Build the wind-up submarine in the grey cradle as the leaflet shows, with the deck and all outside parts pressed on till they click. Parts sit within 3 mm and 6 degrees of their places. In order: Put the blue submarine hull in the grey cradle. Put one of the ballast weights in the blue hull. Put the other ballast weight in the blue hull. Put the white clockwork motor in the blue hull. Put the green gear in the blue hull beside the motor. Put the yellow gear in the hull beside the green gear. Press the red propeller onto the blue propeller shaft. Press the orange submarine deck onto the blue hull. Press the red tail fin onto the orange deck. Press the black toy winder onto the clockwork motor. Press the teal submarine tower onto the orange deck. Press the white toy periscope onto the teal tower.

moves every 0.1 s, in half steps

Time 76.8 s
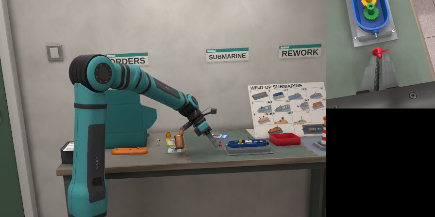C513 R557625591558580487501483401007

R513500495501496494500
hold
R501496498
hold
hold
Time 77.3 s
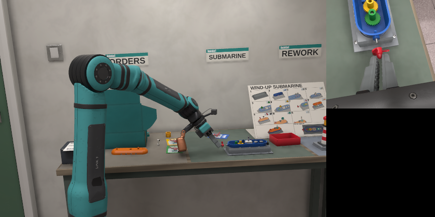C513 R559626591560579488503483401007

R504498497
R510498498
R516498499
R518498500
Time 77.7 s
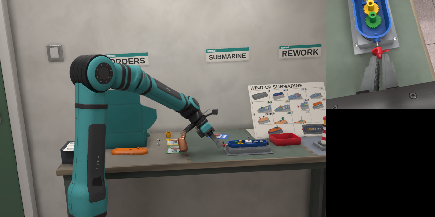C513 R560626591560579488503483401007

R521500499
R521500497
R523502498
R521504497
